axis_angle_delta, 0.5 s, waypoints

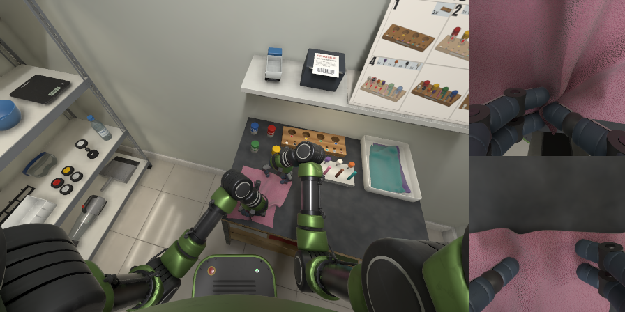R 480 -177 29, 1 2 -100, -32 -95 -2, 49, tips 0 -33 145, 12 32 147, -12 33 147. L 324 -64 31, 2 5 -100, -30 -95 -5, 0, tips 0 5 141, 12 -7 144, -12 -7 144. Base. Head 0 57. Camera 102 -1 787, 54 0 -84, 0 -100 0

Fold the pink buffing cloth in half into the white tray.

right position: 0.7 3.2 0.1; rotation: -0.45 0.17 -0.87 4.5; gripper: 4.8; thumb: 0.0 0.0 0.0; index: 0.0 -0.1 0.0; middle: 0.0 -0.2 0.0
left position: 0.0 0.0 0.0; thumb: 0.0 -1.6 -0.9; index: 0.0 1.3 -0.6; middle: 0.0 1.3 -0.6
base: 0.0 0.0 0.0
